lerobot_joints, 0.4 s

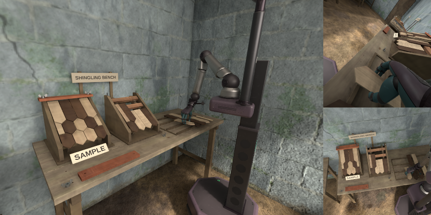R joints 32 57 9 117 -118 -32 14, 371 -14 822, 1 0 -100, 18 98 0, 53, tips 15 12 124, 24 80 125, 6 80 125, -10 40 61, -21 40 55. Torso joints 770. Base. Camera -170 1168 1264, 55 -80 -25, -82 -57 4
{"j1.pos": 31.7, "j2.pos": 57.4, "j3.pos": 9.3, "j4.pos": 117.3, "j5.pos": -118.2, "j6.pos": -31.9, "j7.pos": 13.7, "grip.pos": 55, "thumb_x.pos": 15.1, "thumb_y.pos": 12.1, "thumb_z.pos": 124.5, "index_x.pos": 24.0, "index_y.pos": 80.0, "index_z.pos": 125.3, "middle_x.pos": 6.0, "middle_y.pos": 80.0, "middle_z.pos": 125.1, "ring_x.pos": -9.6, "ring_y.pos": 40.2, "ring_z.pos": 60.9, "little_x.pos": -20.7, "little_y.pos": 40.0, "little_z.pos": 54.5, "t1.pos": 770.3, "forward.pos": 0.0, "left.pos": 0.0, "turn_left.pos": 0.0}

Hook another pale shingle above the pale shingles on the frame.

{"j1.pos": 23.5, "j2.pos": 46.1, "j3.pos": 16.0, "j4.pos": 121.2, "j5.pos": -111.2, "j6.pos": -27.9, "j7.pos": 20.3, "grip.pos": 40, "thumb_x.pos": 16.2, "thumb_y.pos": 30.5, "thumb_z.pos": 122.3, "index_x.pos": 23.4, "index_y.pos": 69.9, "index_z.pos": 124.4, "middle_x.pos": 5.5, "middle_y.pos": 70.9, "middle_z.pos": 123.2, "ring_x.pos": -9.5, "ring_y.pos": 40.6, "ring_z.pos": 57.4, "little_x.pos": -20.7, "little_y.pos": 39.9, "little_z.pos": 52.7, "t1.pos": 770.3, "forward.pos": 0.0, "left.pos": 0.0, "turn_left.pos": 0.0}
